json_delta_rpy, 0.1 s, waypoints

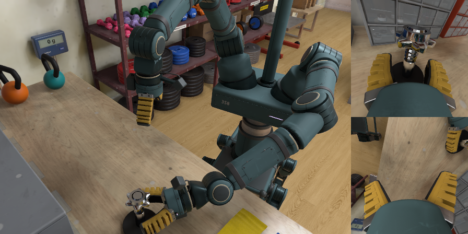R 645 -177 206, 0 0 -100, 94 33 0, 87. L 835 -79 53, 70 -70 -17, -71 -71 0, 64. Camera 1149 197 647, -70 -41 -59, -51 86 1

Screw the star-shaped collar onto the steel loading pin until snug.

{"right": {"position": {"x": 0.4, "y": 0.6, "z": 0.6}, "rotation": {"roll": 0.0, "pitch": 0.2, "yaw": 0.0}}, "left": {"position": {"x": -4.8, "y": 4.2, "z": -2.0}, "rotation": {"roll": 0.1, "pitch": 0.1, "yaw": 0.0}, "grip": 0.72}}
